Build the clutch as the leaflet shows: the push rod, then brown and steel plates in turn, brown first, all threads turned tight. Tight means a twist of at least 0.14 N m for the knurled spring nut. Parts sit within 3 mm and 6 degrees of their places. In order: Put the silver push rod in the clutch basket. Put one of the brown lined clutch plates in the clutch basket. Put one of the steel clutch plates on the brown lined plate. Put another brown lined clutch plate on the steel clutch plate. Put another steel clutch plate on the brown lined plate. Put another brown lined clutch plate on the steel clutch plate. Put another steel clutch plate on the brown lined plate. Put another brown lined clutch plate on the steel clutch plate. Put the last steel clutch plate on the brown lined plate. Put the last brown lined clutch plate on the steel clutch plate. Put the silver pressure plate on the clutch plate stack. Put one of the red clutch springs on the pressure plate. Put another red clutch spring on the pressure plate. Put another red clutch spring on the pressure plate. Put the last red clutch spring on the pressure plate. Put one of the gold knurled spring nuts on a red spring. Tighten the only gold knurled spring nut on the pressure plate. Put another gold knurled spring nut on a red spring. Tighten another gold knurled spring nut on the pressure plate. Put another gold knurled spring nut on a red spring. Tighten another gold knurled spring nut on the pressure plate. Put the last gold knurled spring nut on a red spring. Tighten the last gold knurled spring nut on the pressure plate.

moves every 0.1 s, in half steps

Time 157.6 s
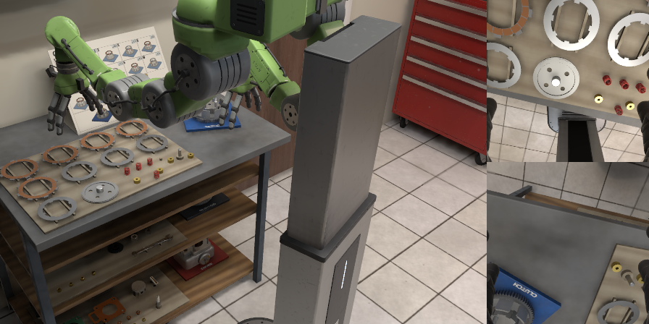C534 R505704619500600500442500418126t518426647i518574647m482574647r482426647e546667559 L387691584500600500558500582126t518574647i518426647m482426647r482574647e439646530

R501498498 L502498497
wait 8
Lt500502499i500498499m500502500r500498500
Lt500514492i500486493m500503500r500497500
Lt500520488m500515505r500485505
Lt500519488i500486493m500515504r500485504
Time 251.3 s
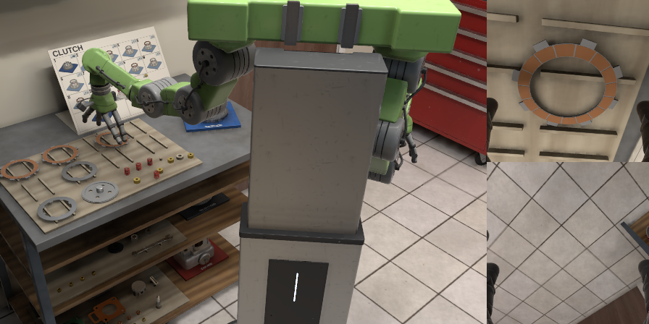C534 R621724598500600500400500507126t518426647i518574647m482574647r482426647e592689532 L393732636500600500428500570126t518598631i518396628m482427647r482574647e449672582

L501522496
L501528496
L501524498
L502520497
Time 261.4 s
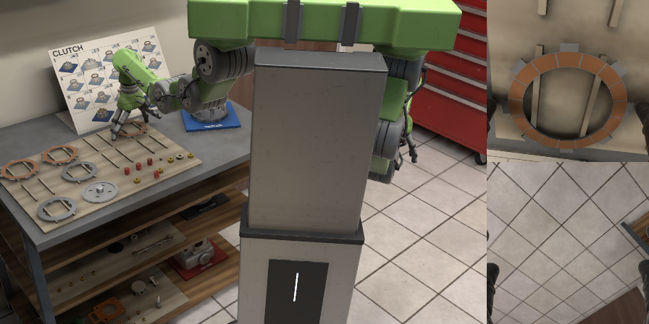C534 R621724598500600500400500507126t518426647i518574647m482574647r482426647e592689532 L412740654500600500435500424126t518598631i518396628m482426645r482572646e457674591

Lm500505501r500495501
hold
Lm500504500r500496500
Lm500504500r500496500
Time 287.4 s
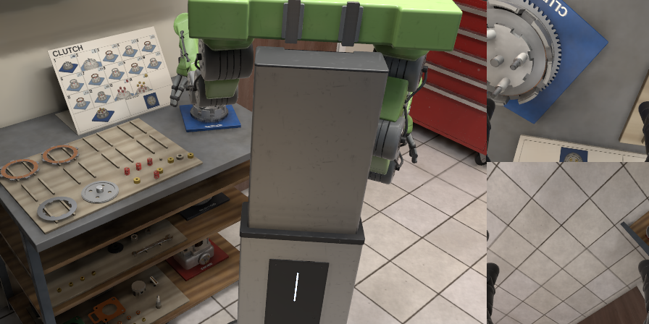C534 R621724598500600500400500507126t518426647i518574647m482574647r482426647e592689532 L459717673503600498432501427126t518598631i518396628m482424646r482575646e478672602

L402502434495566496500
L401504435492566497500
L400506437492566497500
L401508438491566499500
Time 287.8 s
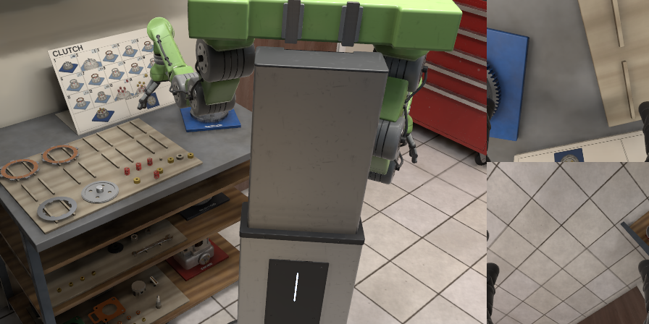C534 R621724598500600500400500507126t518426647i518574647m482574647r482426647e592689532 L441718661504600493408501460126t518598631i518396628m482424646r482575646e469672596

L401508438493566500500
L400508440492564501500
L402510441492564501500
L404510442492566501500
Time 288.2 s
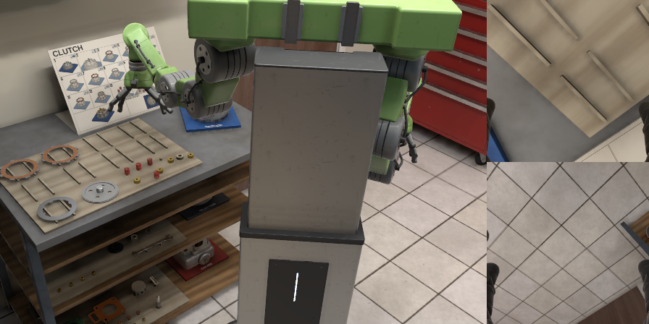C534 R621724598500600500400500507126t518426647i518574647m482574647r482426647e592689532 L418720648499599486401501511126t518598631i518396628m482424646r482575646e461670592

L404510442493568502500
L402510441495568504500
L402510441494568505500
L402510441494568505500
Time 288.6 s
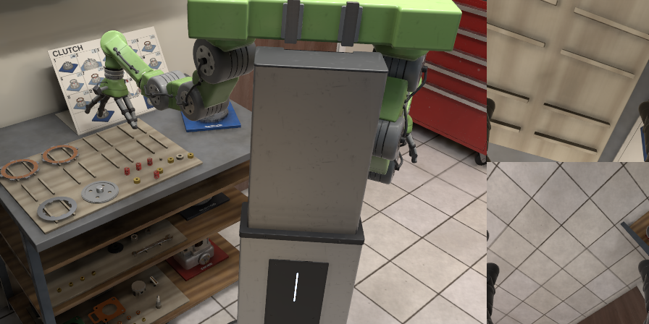C534 R621724598500600500400500507126t518426647i518574647m482574647r482426647e592689532 L400723637492598484414501551126t518598631i518396628m482424646r482575646e453669588

L404510442495570506500
L405510441497570508500
L403510439496570509500
L404508438497570510500
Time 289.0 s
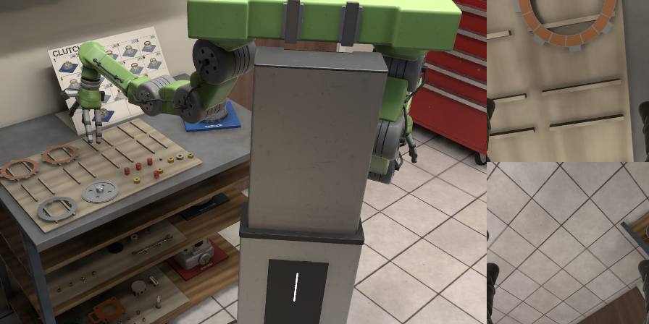C534 R621724598500600500400500507126t518426647i518574647m482574647r482426647e592689532 L376725624480597488454501589126t518598631i518396628m482424646r482575646e448670581

L408508440499570509500
L416508446500566510500
L428506453501556508500
L445506463501542506500
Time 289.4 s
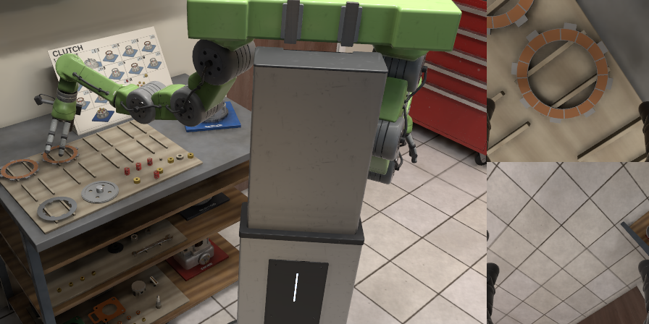C534 R621724598500600500400500507126t518426647i518574647m482574647r482426647e592689532 L360727614472596499496500600126t518598631i518396628m482424646r482575646e442671573

L461506472501524506500
L477504484502510504500
L493502493
hold
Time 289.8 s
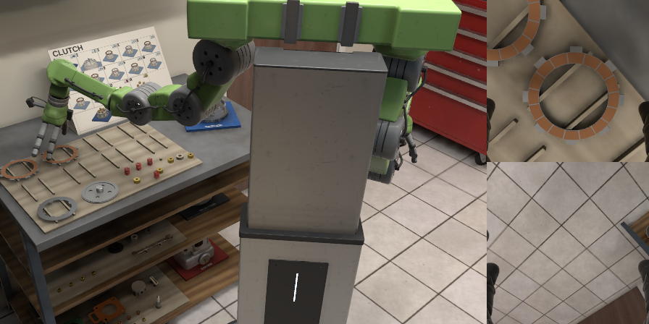C534 R621724598500600500400500507126t518426647i518574647m482574647r482426647e592689532 L355729612471596501504500600126t518598631i518396628m482424646r482575646e440671571

L504498498500500500500
hold
hold
L504510505500502500500
L505522511500504500500
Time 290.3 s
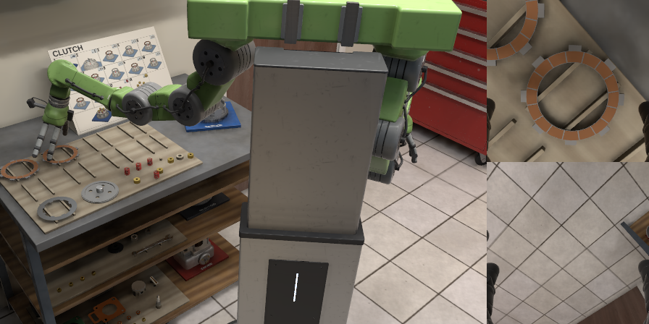C534 R621724598500600500400500507126t518426647i518574647m482574647r482426647e592689532 L355729612471596501504500600126t518598631i518396628m482424646r482575646e440671571

L506528509
L502526504500502503500
L503524500
L503520500
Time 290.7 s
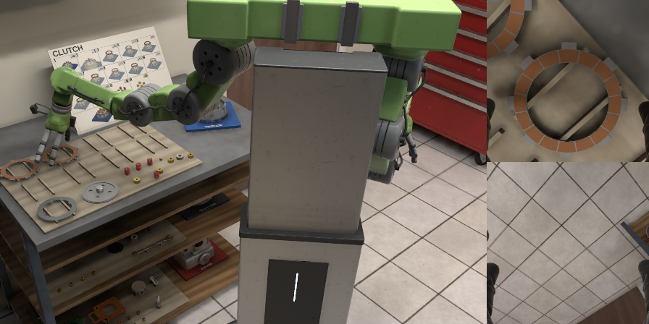C534 R621724598500600500400500507126t518426647i518574647m482574647r482426647e592689532 L356735613470596502506500600126t518598631i518396628m482424646r482575646e440673572

L501516498
L501514498
L502508497
hold
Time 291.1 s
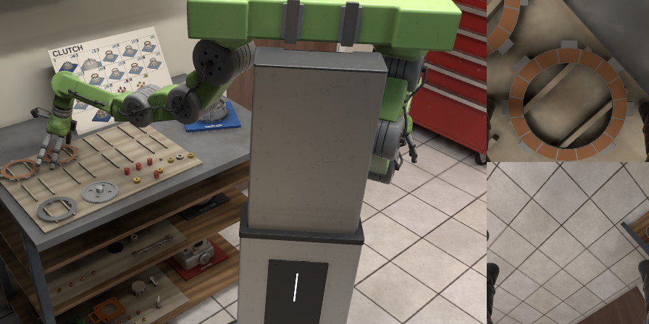C534 R621724598500600500400500507126t518426647i518574647m482574647r482426647e592689532 L356739613470596502506500600126t518598631i518396628m482424646r482575646e440673572

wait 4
L504498498
hold
hold
hold
L501498498
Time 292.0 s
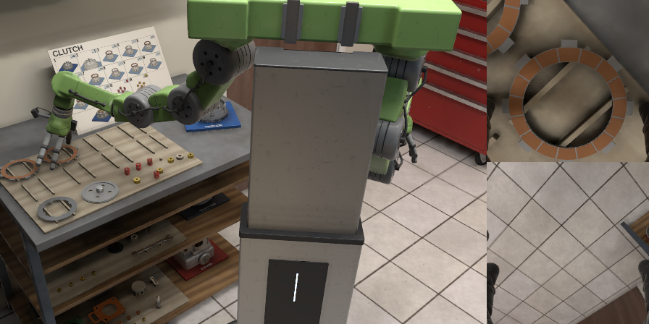C534 R621724598500600500400500507126t518426647i518574647m482574647r482426647e592689532 L356739613470595502506500600126t518598631i518396628m482424646r482575646e440673572

L500498500
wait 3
Lm500501500r500498500
hold
Lr500498500
Lm500502500r500497500
Lr500496500
Lm500502500r500496500
Lm500503500r500495500
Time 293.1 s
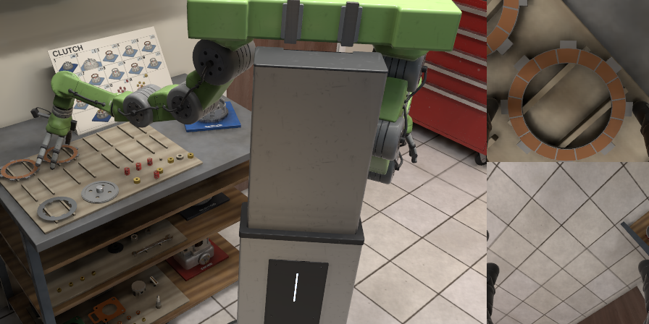C534 R621724598500600500400500507126t518426647i518574647m482574647r482426647e592689532 L356739614470595502506500600126t518598631i518396628m482428646r482569646e440673572

Lm500503500r500495500
Lm500504500r500494500
Lm500504500r500493501
Lm500505500r500491501
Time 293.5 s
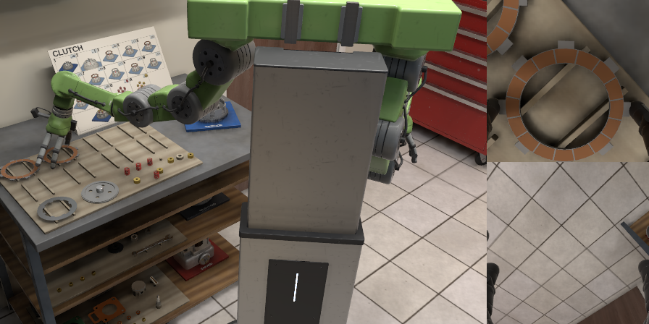C534 R621724598500600500400500507126t518426647i518574647m482574647r482426647e592689532 L356739614470595502506500600126t518598631i518396628m482430646r482565646e440673572

Lm500507501r500489502
Lm500509502r500489502
Lm500511503r500488503
hold
Lr500489503
Lm500511502r500488502
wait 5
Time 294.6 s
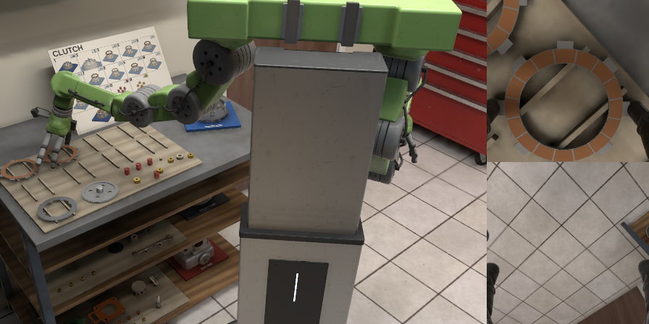C534 R621724598500600500400500507126t518426647i518574647m482574647r482426647e592689532 L356739614470595502506500600126t518598631i518396628m482431645r482563647e440673572

L501480498
L503460500
L504444501
L509442501
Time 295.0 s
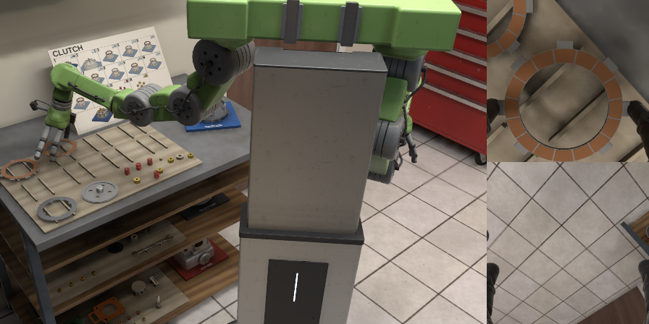C534 R621724598500600500400500507126t518426647i518574647m482574647r482426647e592689532 L356731614470595502506500600126t518598631i518396628m482431645r482563647e441672572

L525430513500504500500
L547426527498508499500
L568432542498510499500
L581446552498512499500
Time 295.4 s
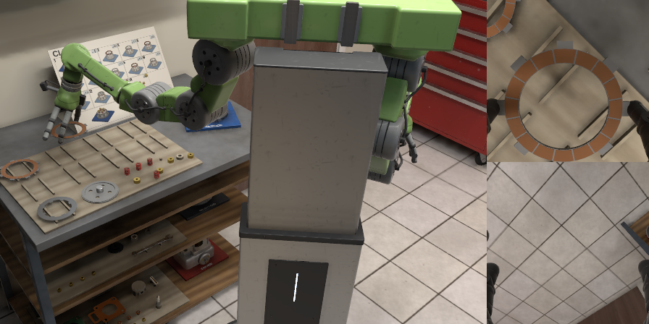C534 R621724598500600500400500507126t518426647i518574647m482574647r482426647e592689532 L366717620470595503512500599126t518598631i518396628m482431645r482563647e445671573

L589458557501512498500
L594466558501512498500
L595474559498510499500
L597480561498510499500
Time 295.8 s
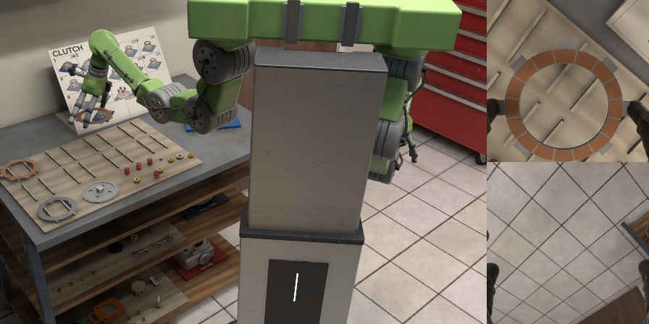C534 R621724598500600500400500507126t518426647i518574647m482574647r482426647e592689532 L385711633470595506520500598126t518598631i518396628m482431645r482563647e455673576

L596482562500512497500
L597484561500512497500
L597486561500512500500
L597488561500512500500
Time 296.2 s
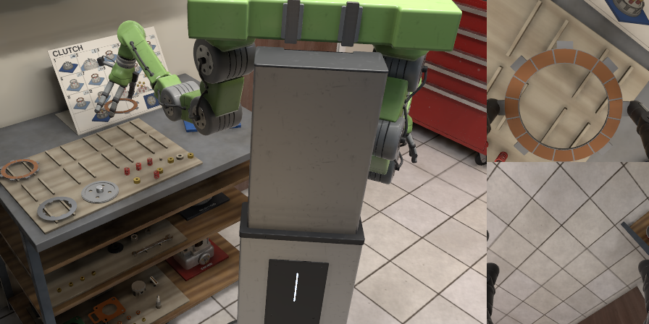C534 R621724598500600500400500507126t518426647i518574647m482574647r482426647e592689532 L405708646471595508528500596126t518598631i518396628m482431645r482563647e464673580

L597488561501512498500
L595490559501510498500
L595492559501510498500
L597492561500512500500
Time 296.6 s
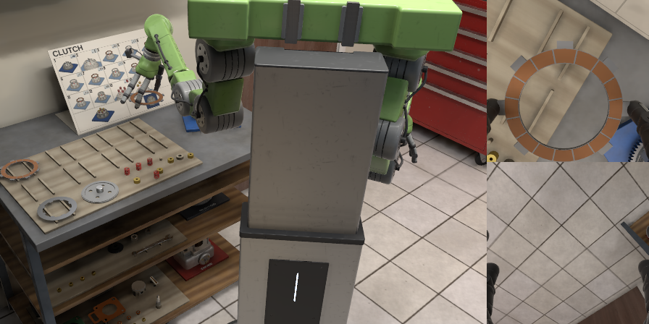C534 R621724598500600500400500507126t518426647i518574647m482574647r482426647e592689532 L425707659472595511535500594126t518598631i518396628m482431645r482563647e471672585

L597494561500512500500
L597496561501512498500
L595498559501512498500
L595498559501512498500
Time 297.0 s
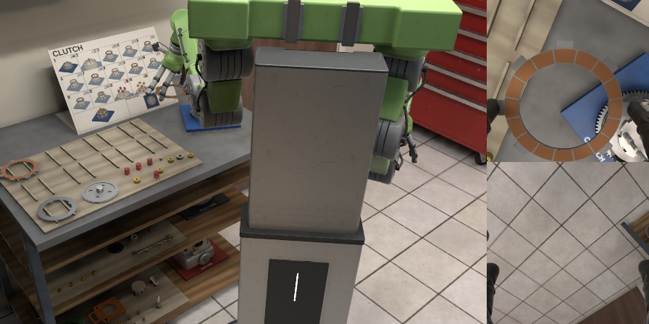C534 R621724598500600500400500507126t518426647i518574647m482574647r482426647e592689532 L442706670473595512542500591126t518598631i518396628m482431645r482563647e479670591

L595502559501512498500
L595502559501512498500
L592508557500512500500
L587514554500510500500
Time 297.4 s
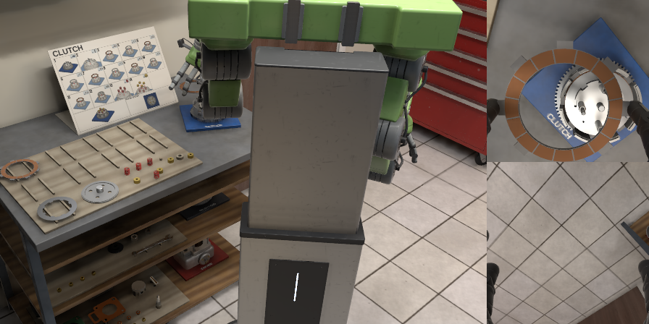C534 R621724598500600500400500507126t518426647i518574647m482574647r482426647e592689532 L461708683474596514549501587126t518598631i518396628m482431645r482563647e486666599

L573522543503508500500
L555528533503506500500
L531532518501504498500
L512528507
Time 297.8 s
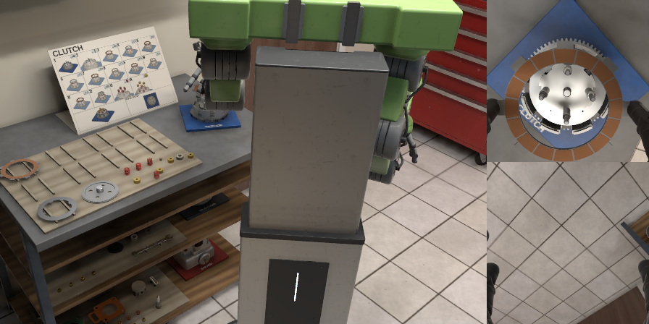C534 R621724598500600500400500507126t518426647i518574647m482574647r482426647e592689532 L474713690475596515553501585126t518598631i518396628m482431645r482563647e492665604

L501518498
L498506496
hold
hold
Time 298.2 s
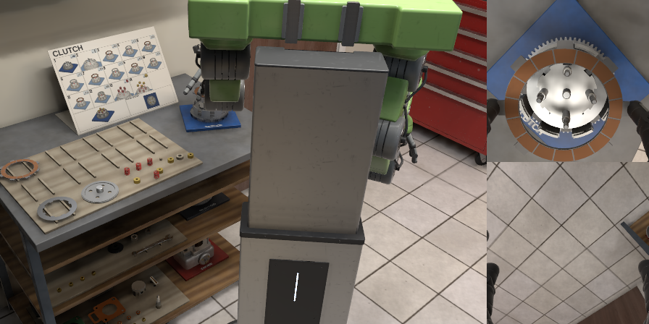C534 R621724598500600500400500507126t518426647i518574647m482574647r482426647e592689532 L474716690475596515553500585126t518598631i518396628m482431645r482563647e491666604

hold
hold
L498498499
hold
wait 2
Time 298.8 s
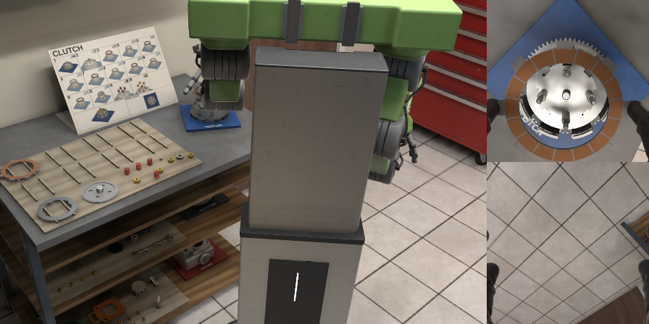C534 R621724598500600500400500507126t518426647i518574647m482574647r482426647e592689532 L474716690475596515553500585126t518598631i518396628m482431645r482563647e491666604

L500516497504502501500
L501534498
L501546498504502501500
L500542500
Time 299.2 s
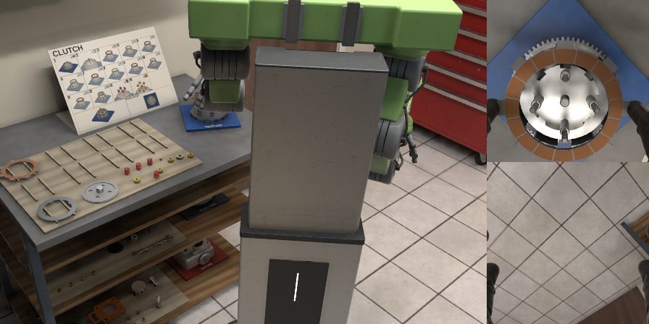C534 R621724598500600500400500507126t518426647i518574647m482574647r482426647e592689532 L474723691475595518554498584126t518598631i518396628m482431645r482563647e491669603

L500538497
L501530498
L501526498
L501520498
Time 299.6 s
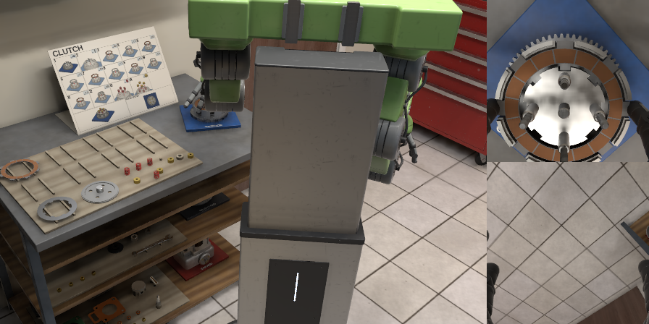C534 R621724598500600500400500507126t518426647i518574647m482574647r482426647e592689532 L474729691475595518554498584126t518598631i518396628m482431645r482563647e492671602

L500512497
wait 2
Lm500499501r500500502
L500498497m500501502r500497502
Lm500504503r500495503
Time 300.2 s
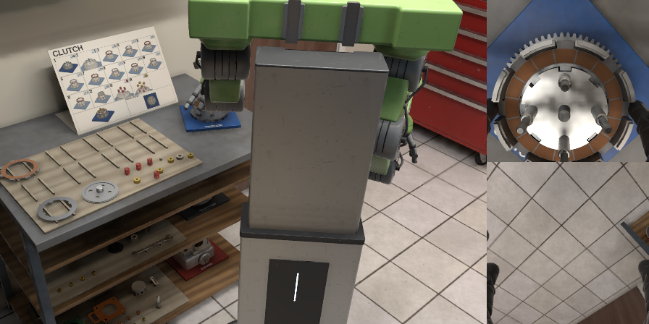C534 R621724598500600500400500507126t518426647i518574647m482574647r482426647e592689532 L474730691475595518554498584126t518598631i518396628m482429646r482564648e492672602

Lm500504503r500495503
Lm500502502r500495503
Lm500499501r500498502
Lm500495499r500503500
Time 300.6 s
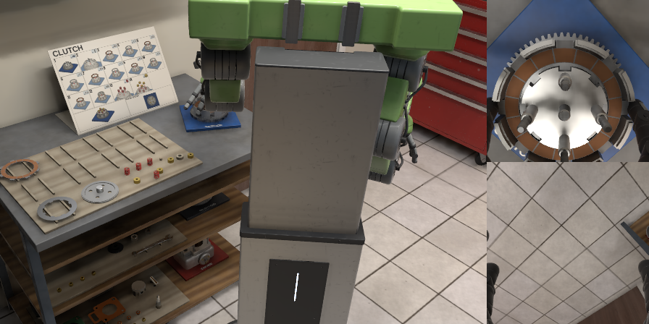C534 R621724598500600500400500507126t518426647i518574647m482574647r482426647e592689532 L474730691475595518554498584126t518598631i518396628m482429647r482565649e492672602

Lm500491497r500508498
Lm500494497r500514495
Lm500498499r500511496
Lm500502501r500505498
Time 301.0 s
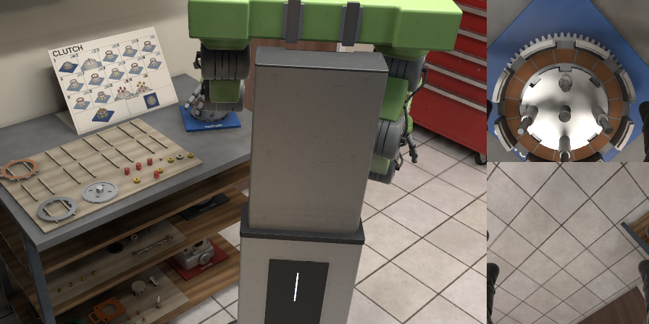C534 R621724598500600500400500507126t518426647i518574647m482574647r482426647e592689532 L474731691475595518554498584126t518598631i518396628m482422645r482576646e491672602

Lr500499500
L500496497m500502501
L500480497
L500462497
L500450497499500502500
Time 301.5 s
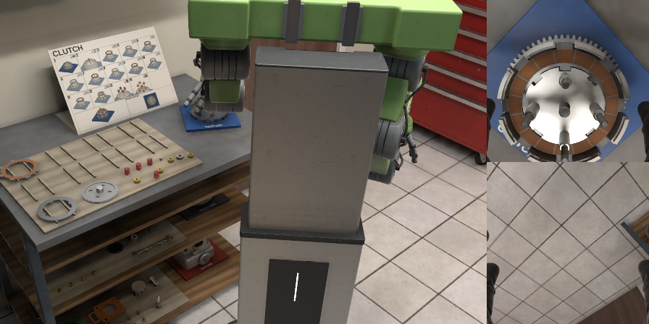C534 R621724598500600500400500507126t518426647i518574647m482574647r482426647e592689532 L474727691475595519554498584126t518598631i518396628m482425646r482575646e491671602

L500446497
L498442496497500500500
L493444490497498500500
L476450465497492500500
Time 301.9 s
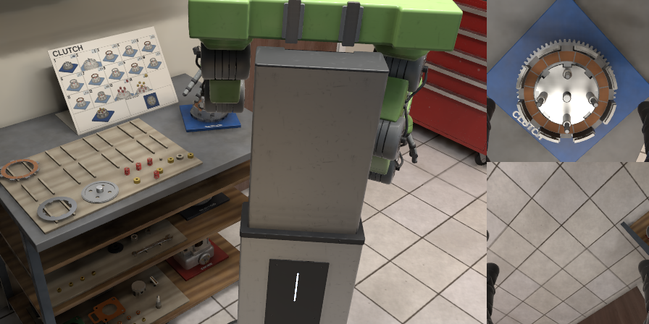C534 R621724598500600500400500507126t518426647i518574647m482574647r482426647e592689532 L473716690474595517554499584126t518598631i518396628m482425646r482575646e491668603

L457458437497486498500
L444470414496480495500
L436478404496476495500
L434488400496474495500
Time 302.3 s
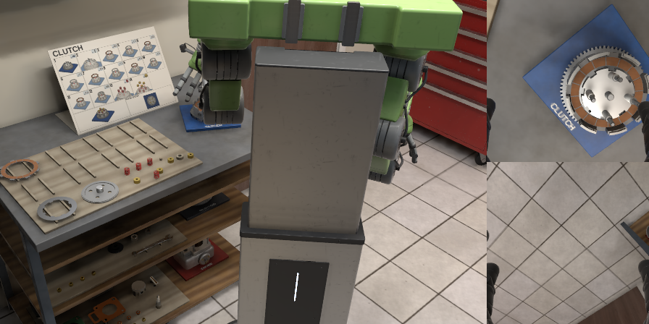C534 R621724598500600500400500507126t518426647i518574647m482574647r482426647e592689532 L463709675475596513543499590126t518598631i518396628m482425646r482575646e487671593

L435494403496476495500
L435498403495476494500
L435498403495476494500
L436498401496474495500
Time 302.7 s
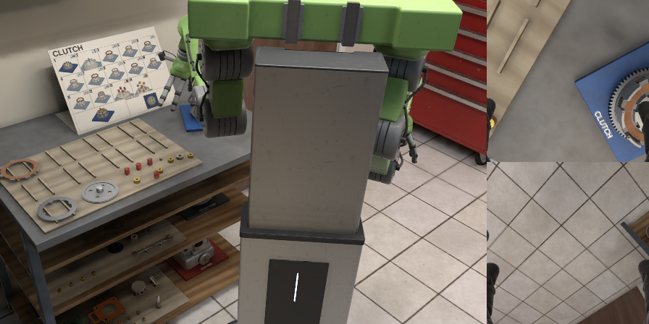C534 R621724598500600500400500507126t518426647i518574647m482574647r482426647e592689532 L451708657477597509530498595126t518598631i518396628m482425646r482575646e482675580

L434500400495474496500
L434500400496474495500
L434502400496476495500
L436504401496476495500
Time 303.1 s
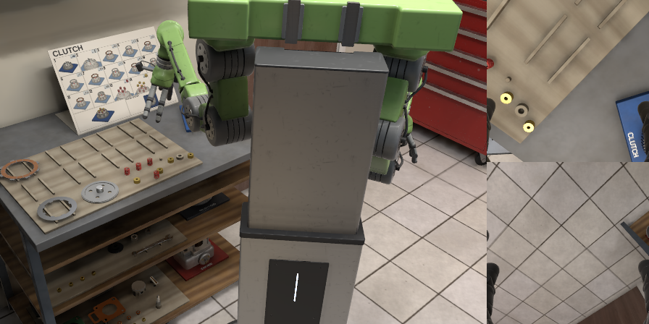C534 R621724598500600500400500507126t518426647i518574647m482574647r482426647e592689532 L436708635480598504511499599126t518598631i518396628m482425646r482575646e479676569

L436504401496476495500
L434504400498474493500
L434504400499474494500e491494459
L435506399499476494500e491492461
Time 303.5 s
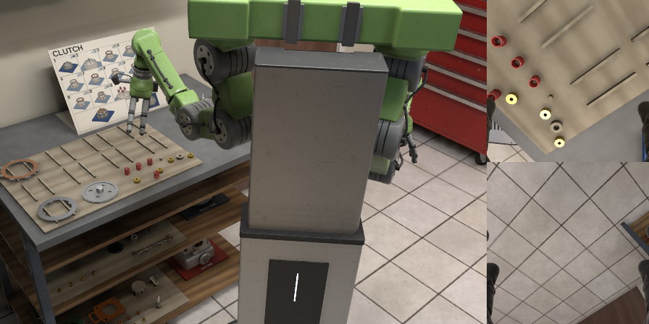C534 R621724598500600500400500507126t518426647i518574647m482574647r482426647e592689532 L423709615484599500493499600126t518598631i518396628m482425646r482575646e477676559

L437506400499476494500
L437506400499476494500
L439508401499476494500
L439508401498476496500
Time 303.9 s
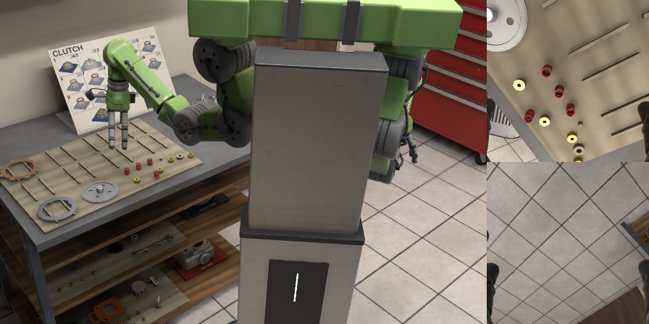C534 R621724598500600500400500507126t518426647i518574647m482574647r482426647e592689532 L412710598489599499479499598126t518598631i518396628m482425646r482575646e474676553

L437508403500476497500
L437510403501476496500
L437512400501476496500
L439512401501476496500
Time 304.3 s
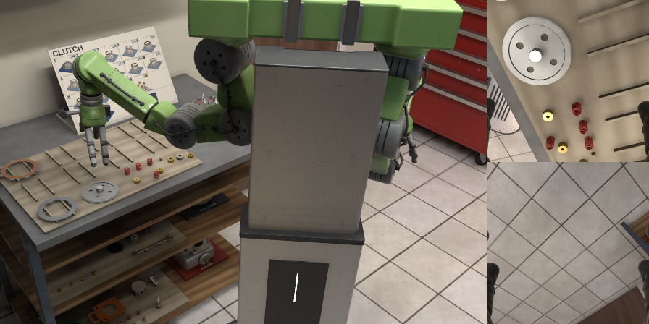C534 R621724598500600500400500507126t518426647i518574647m482574647r482426647e592689532 L397713575493600498460500592126t518598631i518396628m482425646r482575646e468675549

L440516402501476496500
L440520402502476497500
L440522402502476497500
L444528407502476497500
